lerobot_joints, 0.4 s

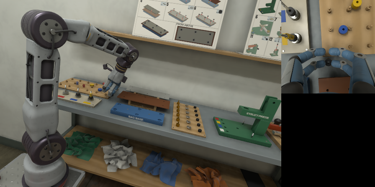R joints 31 -2 109 18 83 -32, 635 -116 21, 1 35 -94, 100 -4 0, 6, tips 18 -13 128, 18 10 128, -18 16 131, -18 -15 131. Torso joints 52. Base. Camera -172 -417 379, 92 14 -36, 21 -97 15
{"j1.pos": 30.8, "j2.pos": -2.1, "j3.pos": 109.2, "j4.pos": 17.9, "j5.pos": 83.3, "j6.pos": -32.2, "grip.pos": 5, "thumb_x.pos": 18.4, "thumb_y.pos": -12.7, "thumb_z.pos": 128.4, "index_x.pos": 18.4, "index_y.pos": 9.6, "index_z.pos": 127.8, "middle_x.pos": -18.4, "middle_y.pos": 15.6, "middle_z.pos": 130.6, "ring_x.pos": -18.4, "ring_y.pos": -15.0, "ring_z.pos": 130.7, "t1.pos": 52.2, "forward.pos": 0.0, "left.pos": 0.0, "turn_left.pos": 0.0}

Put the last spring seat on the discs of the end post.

{"j1.pos": 17.5, "j2.pos": -11.6, "j3.pos": 110.9, "j4.pos": 16.7, "j5.pos": 90.9, "j6.pos": -31.5, "grip.pos": 5, "thumb_x.pos": 18.4, "thumb_y.pos": -12.1, "thumb_z.pos": 128.6, "index_x.pos": 18.4, "index_y.pos": 10.0, "index_z.pos": 128.5, "middle_x.pos": -18.4, "middle_y.pos": 8.7, "middle_z.pos": 127.3, "ring_x.pos": -18.4, "ring_y.pos": -8.0, "ring_z.pos": 127.5, "t1.pos": 52.2, "forward.pos": 0.0, "left.pos": -0.2, "turn_left.pos": 0.0}
